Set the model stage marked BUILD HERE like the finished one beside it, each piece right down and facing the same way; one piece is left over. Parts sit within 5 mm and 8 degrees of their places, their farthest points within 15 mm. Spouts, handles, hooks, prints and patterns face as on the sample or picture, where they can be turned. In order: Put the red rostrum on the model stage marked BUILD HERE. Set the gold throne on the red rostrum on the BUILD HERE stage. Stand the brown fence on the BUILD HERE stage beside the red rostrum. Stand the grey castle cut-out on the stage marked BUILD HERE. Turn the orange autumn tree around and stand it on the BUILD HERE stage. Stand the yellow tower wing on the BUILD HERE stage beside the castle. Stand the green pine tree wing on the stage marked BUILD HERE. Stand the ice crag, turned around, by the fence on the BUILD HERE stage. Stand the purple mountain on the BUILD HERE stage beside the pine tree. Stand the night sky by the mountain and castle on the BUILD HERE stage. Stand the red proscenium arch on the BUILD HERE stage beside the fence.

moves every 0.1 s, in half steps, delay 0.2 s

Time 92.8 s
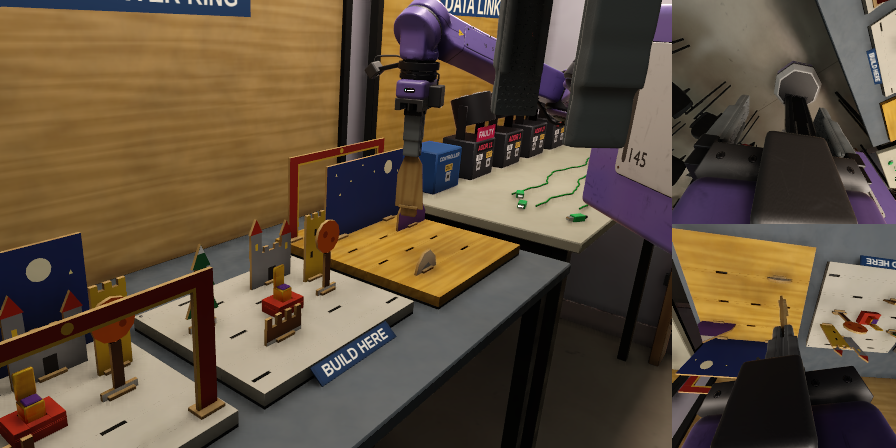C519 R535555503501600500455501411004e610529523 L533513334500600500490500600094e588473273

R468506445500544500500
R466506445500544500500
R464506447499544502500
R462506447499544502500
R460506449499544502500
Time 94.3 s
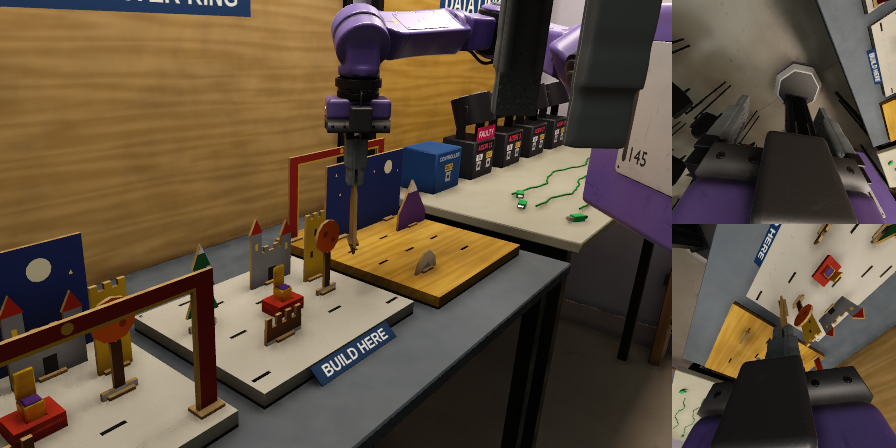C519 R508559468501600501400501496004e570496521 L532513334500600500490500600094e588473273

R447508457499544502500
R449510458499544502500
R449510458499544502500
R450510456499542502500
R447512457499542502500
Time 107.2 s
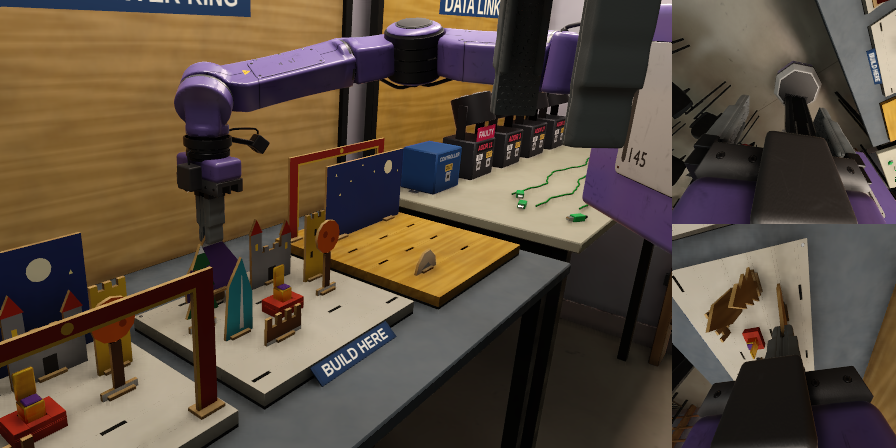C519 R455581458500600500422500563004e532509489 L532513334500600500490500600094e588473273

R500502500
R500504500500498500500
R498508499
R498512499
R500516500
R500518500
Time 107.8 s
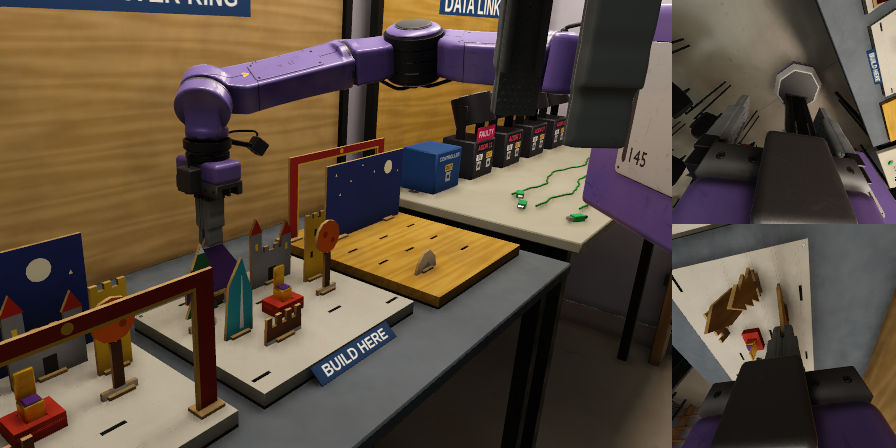C519 R455582458500600500422500562004e532510488 L533513334500600500490500600094e588473273

R502518501
R500522500
R500524500
R500526500
hold
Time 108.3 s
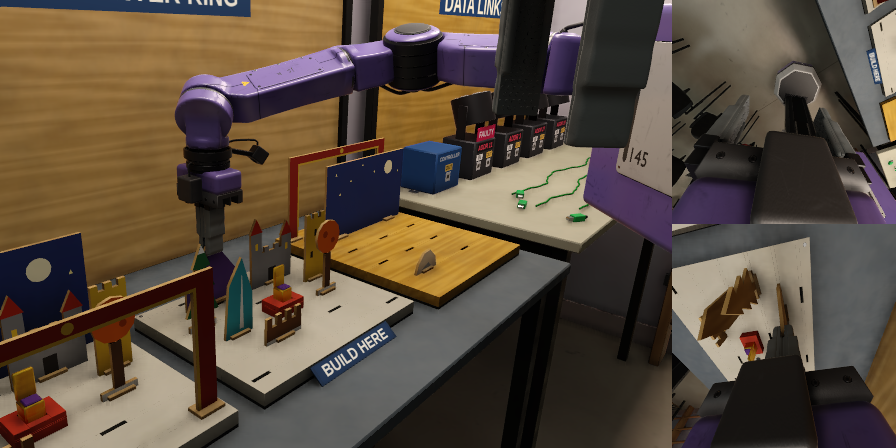C519 R455586458500600500422500562004e531512488 L533513334500600500490500600094e588473273

hold
hold
hold
R499508502
R499502502500500500526
hold
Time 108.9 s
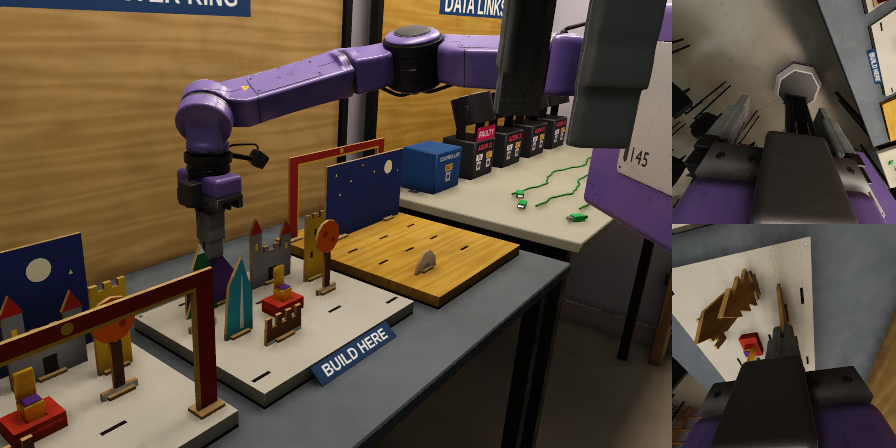C519 R455587458500600500422500562004e531512487 L533513334500600500490500600094e588473273

R500500500
hold
R503494500
R500488500
R500480503
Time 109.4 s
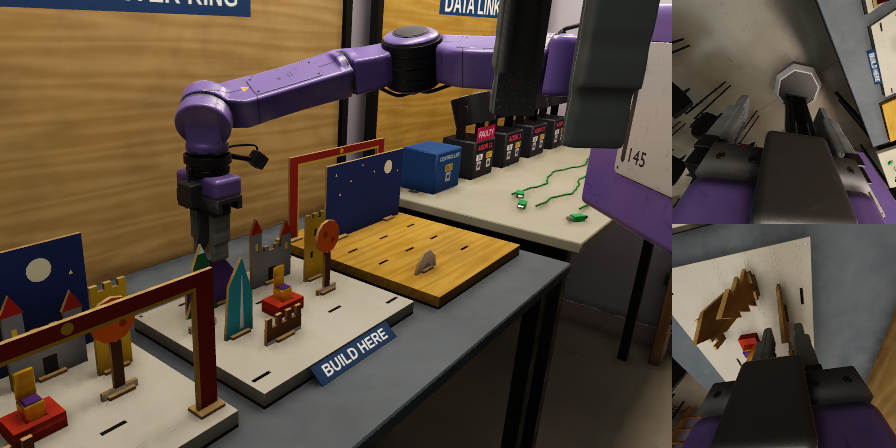C519 R455586458500600500422500562030e531512488 L533513334500600500490500600094e588473273

R504464508
R511450518
R528442540
R541444562
R555452584
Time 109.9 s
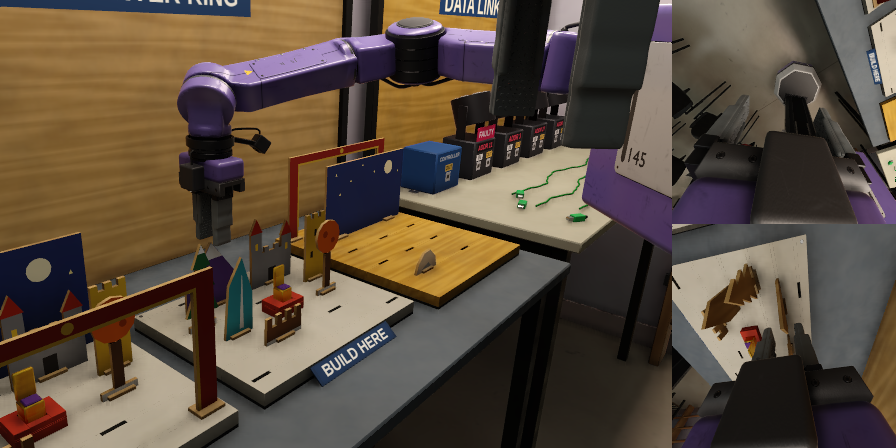C519 R457578461499600500422499562030e534508492 L532513333500600500490500600094e588473273

R561460596
R566468600
R568474601
R568478604
R568480604
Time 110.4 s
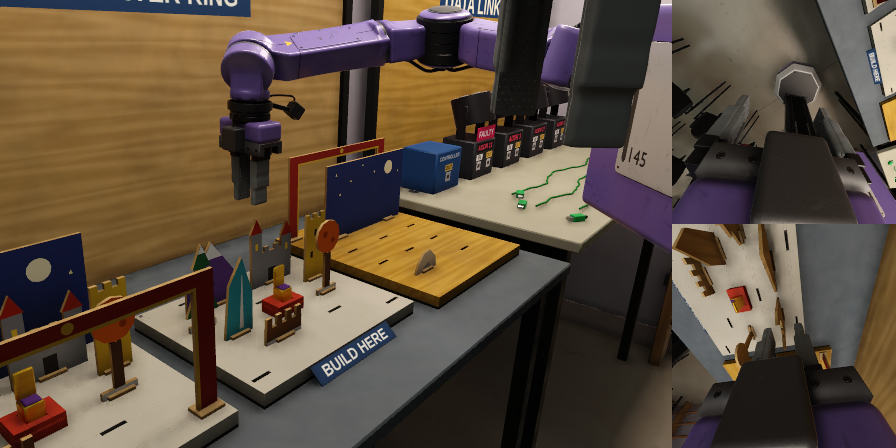C519 R471569482499600500422499562030e550503510 L532513334500600500490500600094e588473273

R570482605
R570482605
R568482607
R567482605500502497500
R568484604
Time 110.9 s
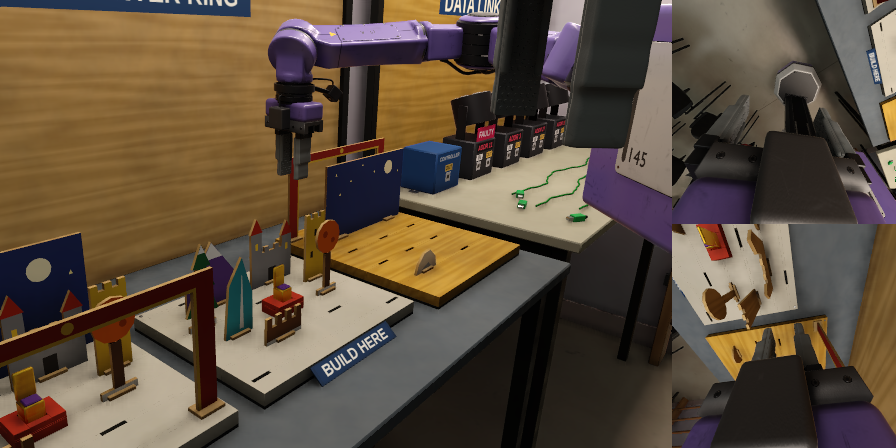C519 R486564506499600500422499562030e569506522 L533513334500600500490500600094e588473273

R568484604
R568482604
R568484607
R568486607
R568492607
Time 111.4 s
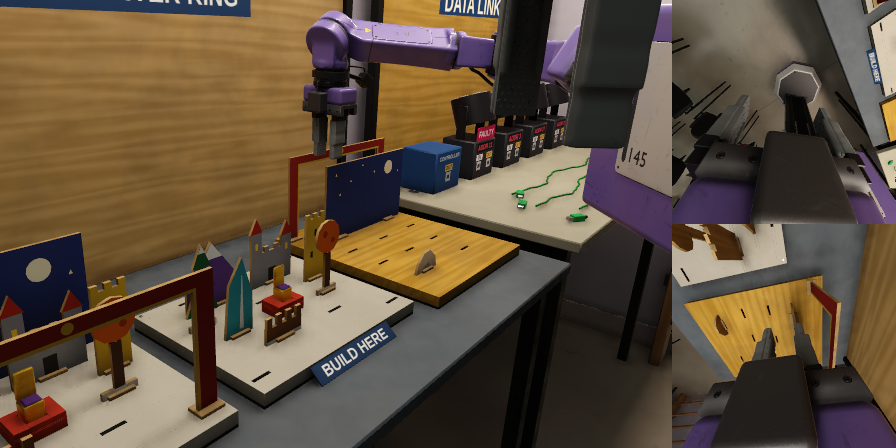C519 R502560530500600499422500563030e585512526 L533513334500600500490500600094e588473273

R568502604
R564514599e539512501
R555530584e533508499
R544542569
R528550543
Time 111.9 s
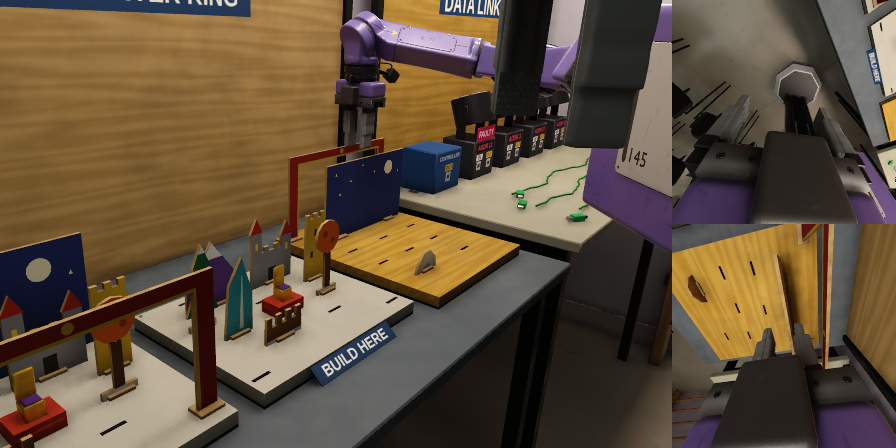C519 R516562553500600499422500563030e595517527 L533513334500600500490500600094e588473273

R515550523
R506542509
R502530504
R500516500
hold
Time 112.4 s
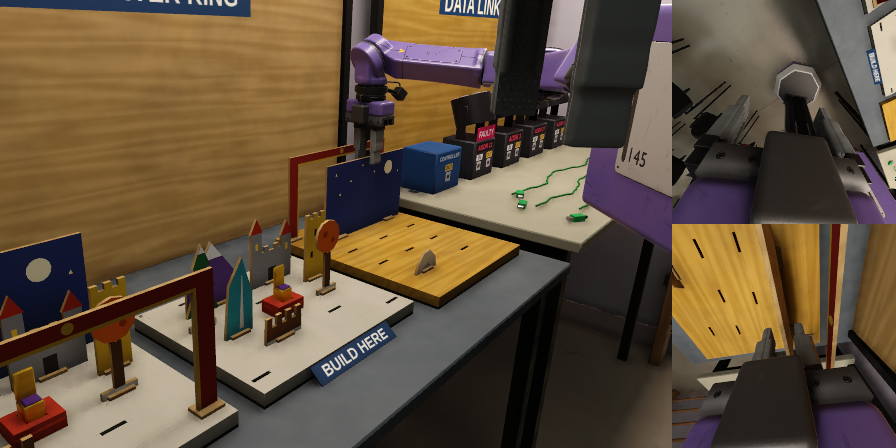C519 R520572559500600500422501563030e597518527 L532513334500600500490500600094e588473273

hold
hold
R500500500500500500470
hold
hold
hold
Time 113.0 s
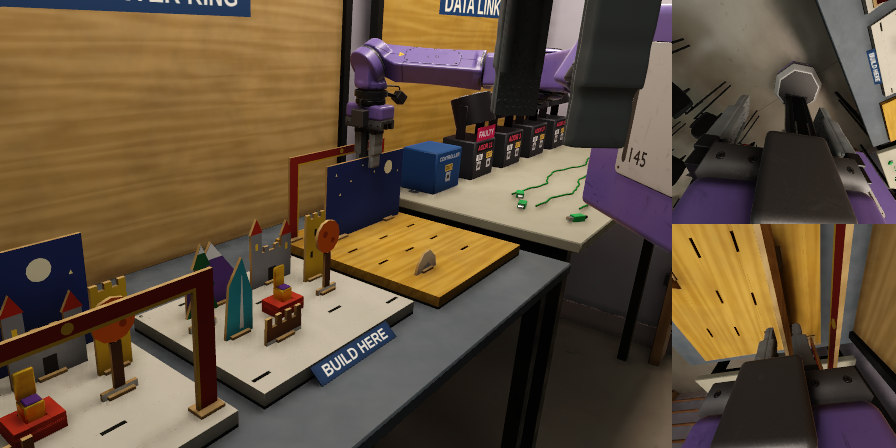C519 R520573559500600500422500563004e597519527 L533513334500600500490500600094e588473273

R500494500
R500486500
R501468498
R500450497
R494432491
R485420479
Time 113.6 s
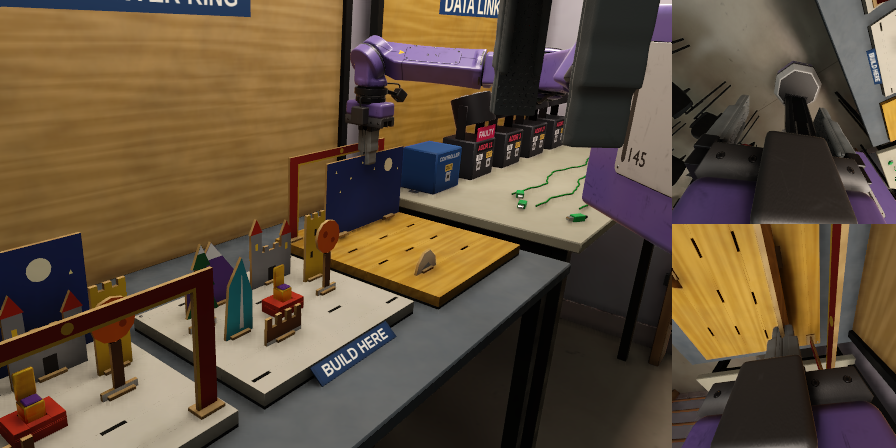C519 R520570559500600500422500563004e597518527 L532513334500600500490500600094e588473273

R471420462
R455426443
R442442423
R431458411
R428474405
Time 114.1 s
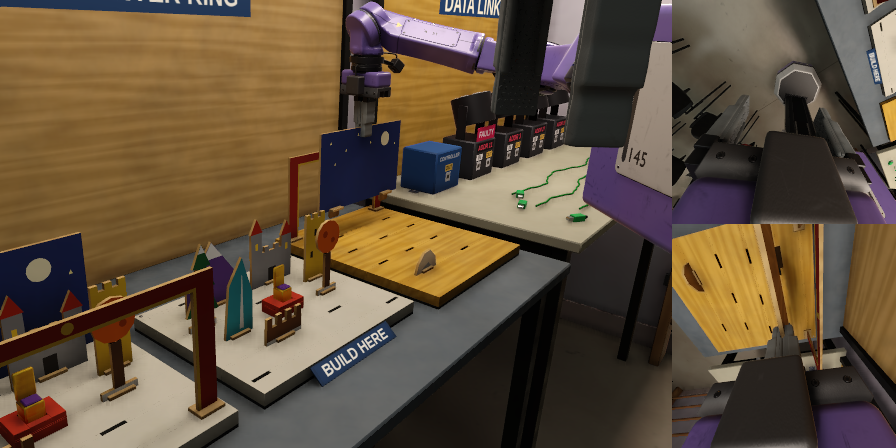C519 R514553552500600500422500563004e591514527 L533513334500600500490500600094e588473273

R426486402
R426496402
R426504402
R426510402
R426514402
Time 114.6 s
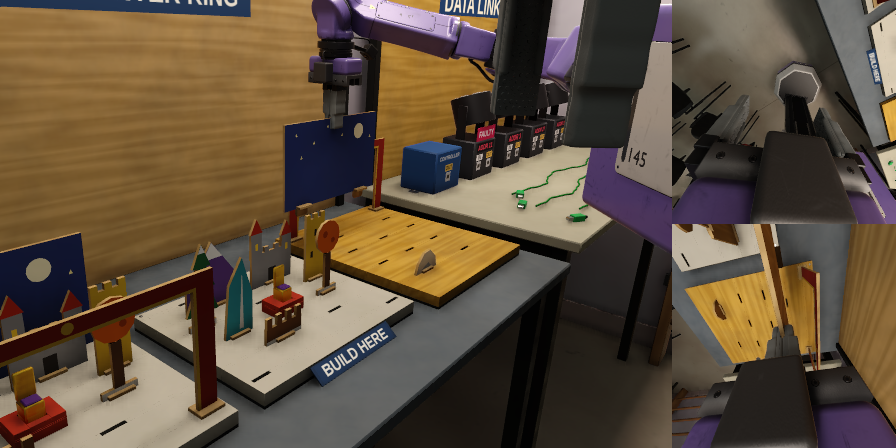C519 R497548529501600500422500563004e578508525 L532513334500600500490500600094e588473273

R426516402
R427518403e425492468
R427520403e424496462
R427522403
R426524404500500503500
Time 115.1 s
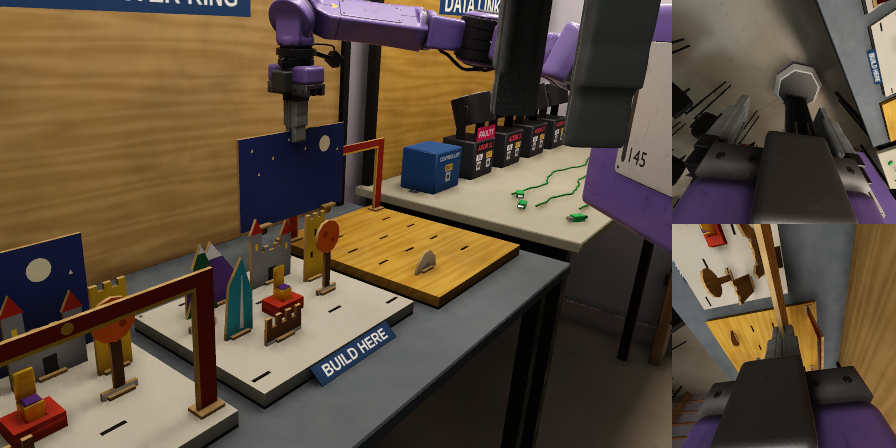C519 R480552507501600500422501563004e561504518 L532513334500600500490500600094e588473273

R428526405
R433528412
R440530422
R452534440
R466538458
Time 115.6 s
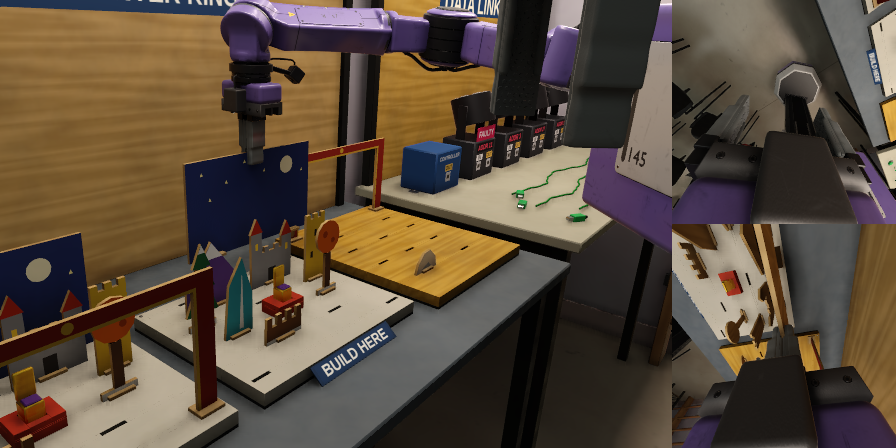C519 R464558485500600500422500563004e544504505 L532513334500600500490500600094e588473273

R480538476
R491530491
R498520499
hold
hold
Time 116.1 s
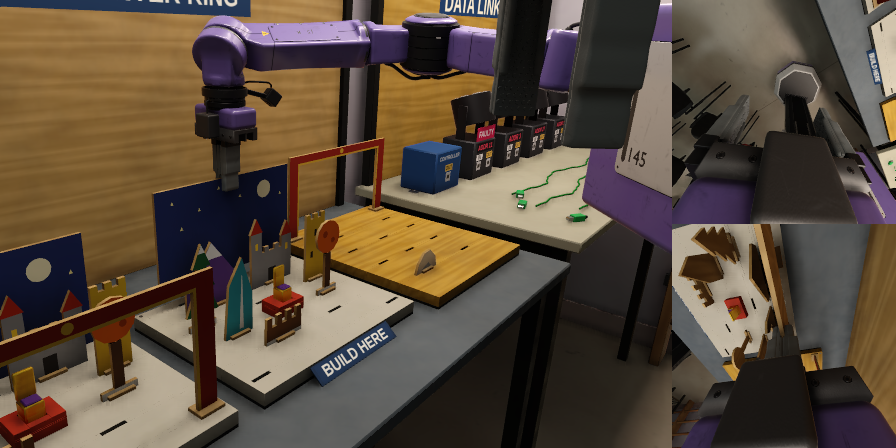C519 R458566477500600500422500563004e539507500 L532513334500600500490500600094e588473273

hold
R501500498
R503502500
R503506500
R503506500
R501504498
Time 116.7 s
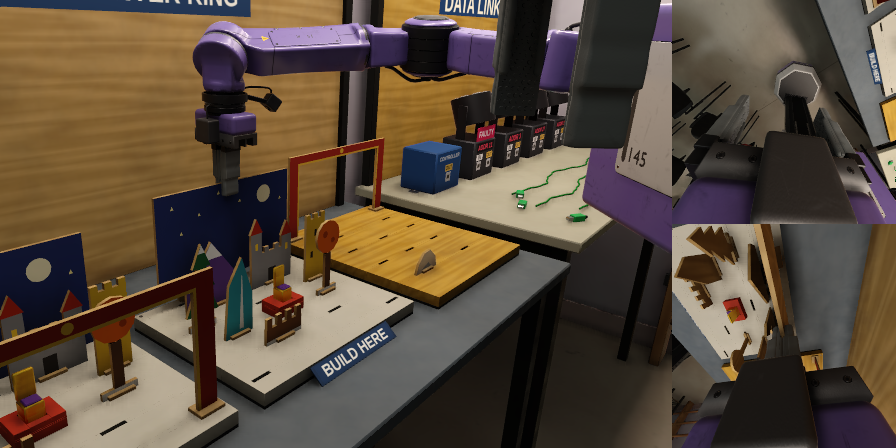C519 R458567477500600500422500563004e539508500 L532513334500600500490500600094e588473273

hold
hold
hold
R500494500
R497492500500498500500
R497496500
